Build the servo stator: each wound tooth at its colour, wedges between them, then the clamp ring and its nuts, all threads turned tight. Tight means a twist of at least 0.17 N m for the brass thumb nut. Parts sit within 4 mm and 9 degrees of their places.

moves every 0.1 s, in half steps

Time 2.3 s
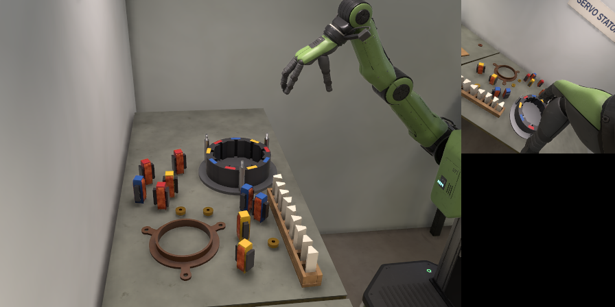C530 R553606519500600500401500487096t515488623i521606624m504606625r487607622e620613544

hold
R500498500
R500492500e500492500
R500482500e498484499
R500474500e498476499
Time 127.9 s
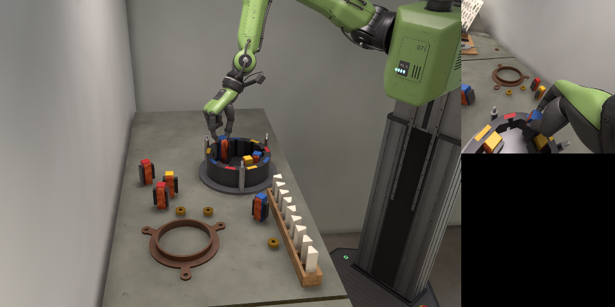C530 R496646523510598481416499447006t515533624i516563625m506545563r490543556e531541585

R501508498e500512500
R501506498e501510498
R500506500e500512500
R502510501e500512500
R500508500e500508500
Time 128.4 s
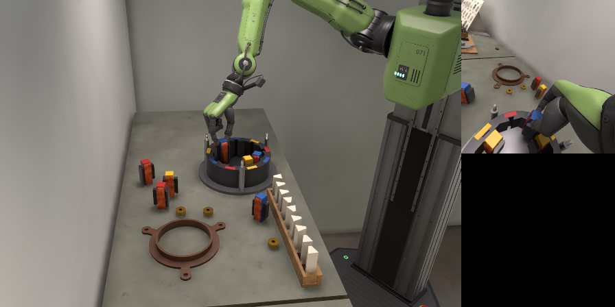C530 R496648523510598481416498446006t515533624i516563625m506545563r490543556e531543585

R500504500e501508498
R501500498e501504498
Re501502498
hold
hold
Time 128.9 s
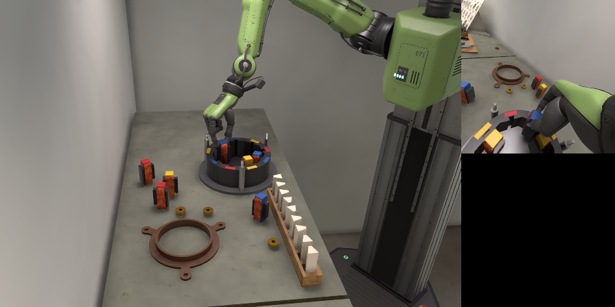C530 R496649523510598481416498446006t515533624i516563625m506545563r490543556e531544585

R500502500
R500512500e499516502
R500528500e501532503
R501542498e499540497
R501542498e501542496
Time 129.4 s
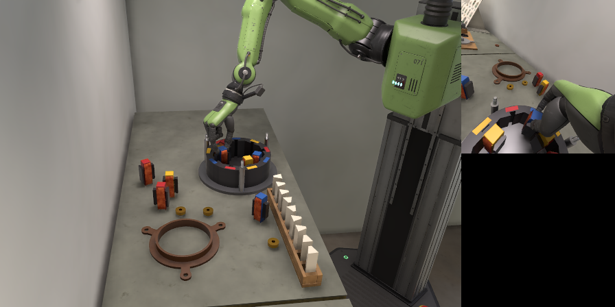C530 R496656523510598481416499446006t515533624i516563625m506545563r490543556e531550585

R501534498e500536500
R500516500e500522500
Re501506498
hold
hold
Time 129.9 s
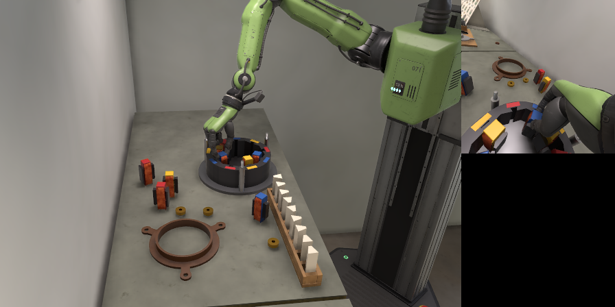C530 R496659523510598481416498446006t515533624i516563625m506545563r490543556e531554585

hold
R500502500t502524491i504474490
Rt500504499i500495499
Rt500499500i499501500
Rt501497500i499502500
Rt500497500i500503500
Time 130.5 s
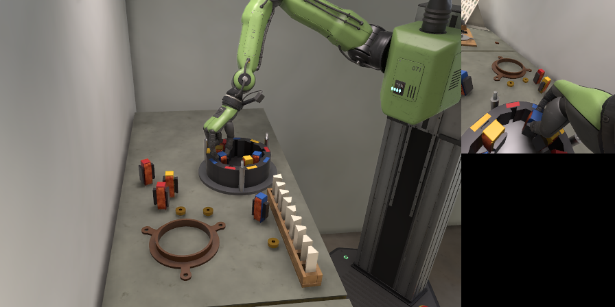C530 R496659523510598481415499447009t515531624i516566626m506545563r490543556e531554584

Rt500493500i500505500m500500502r500499501
Rt500493500i499506500m500499505r500499505
Rt500495500i499506499m500500506r500498506
Rt500499500i499505499m500500506r500498506
Ri499501500m500500505r500499505
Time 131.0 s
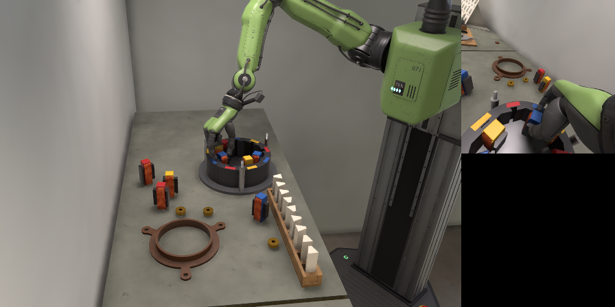C530 R496660523510598481415499447020t515524624i515573625m506545570r490540563e531554584

Ri500497500m500499504
Ri500496501m500499504r500500502
Ri500495500m500500502r500500501
Ri500498500m500500501r500500501
hold
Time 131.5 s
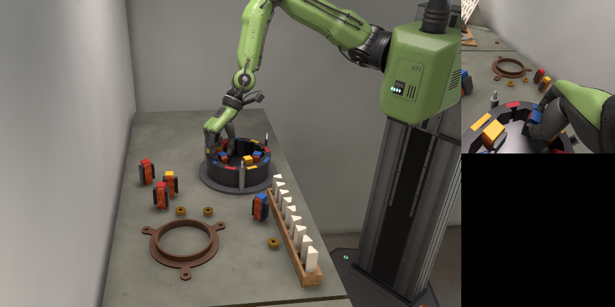C530 R496660523510598481415499447017t515525624i515569625m507544574r490540566e530554584

R501496498m500500501
R501484498e501488503
R500468500e501470503
R502460501e499460502
R502462501e499462502
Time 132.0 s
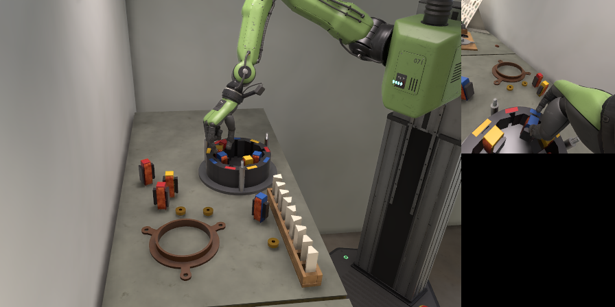C530 R496653523510598481416498446017t515525624i515569625m507544574r490540566e531549584

R502476501e499476502
hold
hold
hold
hold
hold
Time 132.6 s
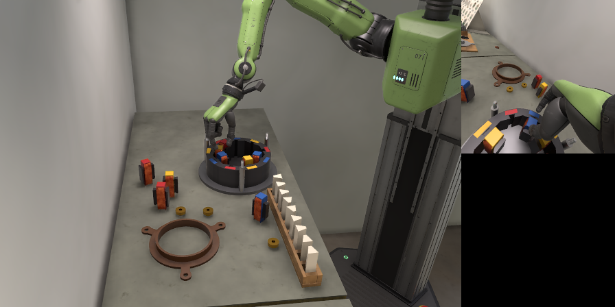C530 R496651523510598481416499446017t515525624i515569625m507544574r490540566e531546585

B503500502
B514500507
B530500515
B544501522
B552501527
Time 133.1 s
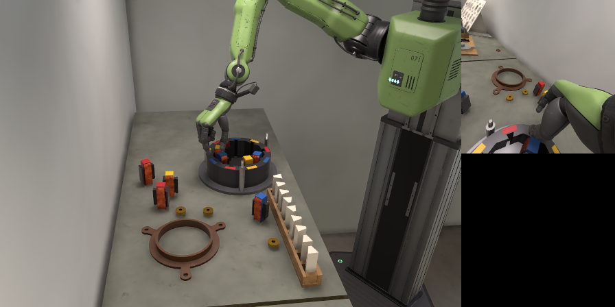C530 R489650511511598481418498443017t515525624i515569625m507544574r490540566e521546573

B550501526
R503498499 B542501521
B529501514
R506494507 B513500505
hold
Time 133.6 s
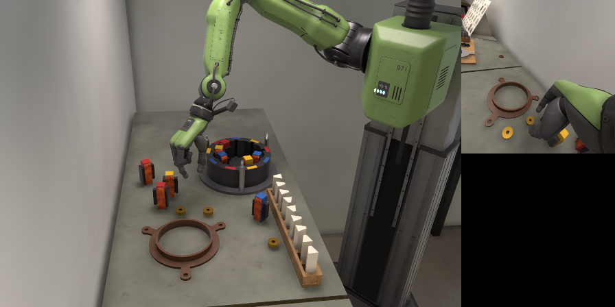C530 R477651486513598483422499438017t515525624i515569625m507544574r490540566e505546551

hold
hold
hold
hold
R481502510t500496500i500504500
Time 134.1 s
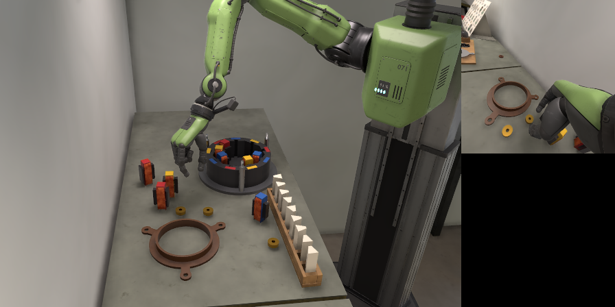C530 R477651487512598482422499438017t515525624i515569625m507544574r490540566e506546552

R462504522498502499500
R443506534499504497500i500504500
R432508541499506497500
R428506546499506497500
R428504550499506497500
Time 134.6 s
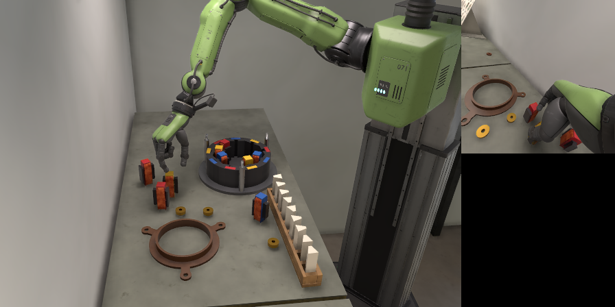C530 R462652496514597480419499441023t515521624i515573625m507544575r490540566e504552561

R431500554500506500500
R433498554500506500500
R437496556500506500500
R441494557502506501500
R454494545502504501500
